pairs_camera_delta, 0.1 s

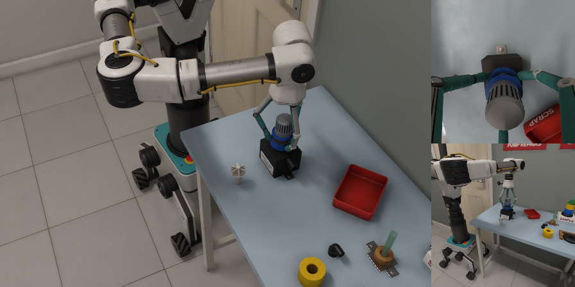R 169 -13 1202, 2 68 74, 98 11 -13, 51, tips 0 -31 198, 28 17 199, -28 17 199. Camera 976, -3 -68 -74

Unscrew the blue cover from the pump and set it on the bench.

position x=-3 y=-16 z=-17 rotation rx=+0.1 ry=+0.2 rz=+0.2 grip=-15 thumb thumb_x=+0 thumb_y=+23 thumb_z=-7 index index_x=-32 index_y=-18 index_z=-11 middle middle_x=+32 middle_y=-17 middle_z=-11
